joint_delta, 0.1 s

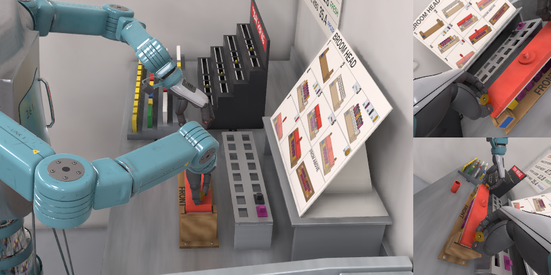R joints 83 47 -85 92 101 -54 -36, 510 -159 124, 0 -1 -100, 27 96 -1, 22, tips 15 29 124, 24 66 125, 6 66 125. L joints 75 41 -80 114 40 -77 67, 508 129 124, 0 0 -100, -99 14 0, 25, tips 15 -27 124, 24 -67 125, 6 -67 126. Torso joints 321. Base. Camera 460 -1185 899, 5 85 -52, 100 -5 2

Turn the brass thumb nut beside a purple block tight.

R491424538358618334178499t500500500i500499500m500499500 L496415504471451302734501t500500500i500501500m500499500 B500500500
